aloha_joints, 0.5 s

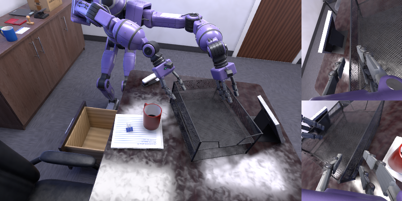R joints 150 1 -111 49 -62 28 51, 645 476 878, 34 63 -70, 53 -74 -41, 62. L joints 48 101 -12 69 68 -66 -160, 628 755 881, 33 51 -80, 46 -82 -34, 45. Torso joints 247. Camera 1366 374 1485, -72 -3 -69, -10 99 7
[0.839, 1.761, -0.205, 1.205, 1.194, -1.159, -2.791, 0.35, 2.612, 0.009, -1.944, 0.851, -1.074, 0.481, 0.883, 0.49, 0.247]

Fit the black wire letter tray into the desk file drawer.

[0.850, 1.754, -0.210, 1.201, 1.187, -1.164, -2.794, 0.00, 2.604, 0.003, -1.931, 0.830, -1.066, 0.502, 0.860, 0.00, 0.247]
